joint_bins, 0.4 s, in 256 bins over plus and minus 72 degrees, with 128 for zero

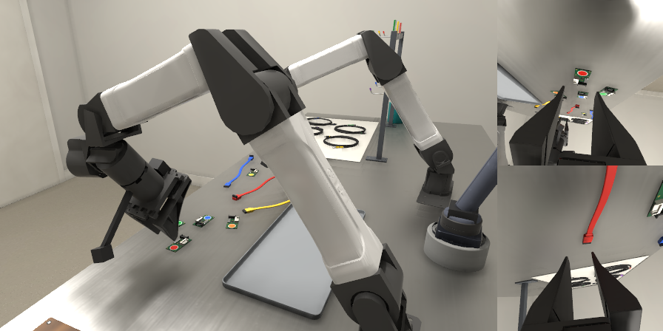R joints 23 34 80 75 126 108, 446 -204 844, 11 -59 -80, 99 15 3, 31. L joints -7 34 78 74 53 -99, 464 279 849, -2 -60 -80, 100 -1 -1, 42. Camera 18 665 1193, 51 -78 -35, -84 -54 -2

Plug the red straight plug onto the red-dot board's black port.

128 131 126 128 131 130 106 127 128 132 123 124 128 142
